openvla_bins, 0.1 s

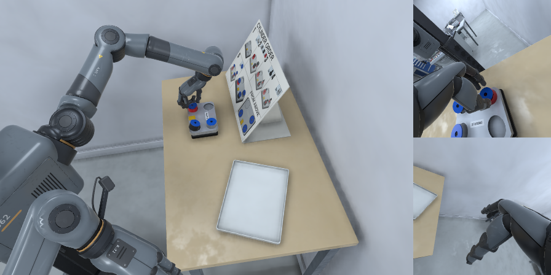R -112 260 583, 9 62 78, 89 30 -34, 96, tips 17 -13 122, 29 106 123, 6 107 125, -18 107 121. L -62 -146 1202, 9 62 78, 94 -32 14, 33, tips 17 -22 124, 26 -71 125, 6 -71 124, -13 -40 66. Base. Camera 915, -9 -62 -78

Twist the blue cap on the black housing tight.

128 128 128 128 128 128 255 128 128 128 128 128 128 128 128 128 128 128 128 128 128 124 127 124 122 100 128 129 128 128 126 128 128 126 128 128 128 128 128 128 128
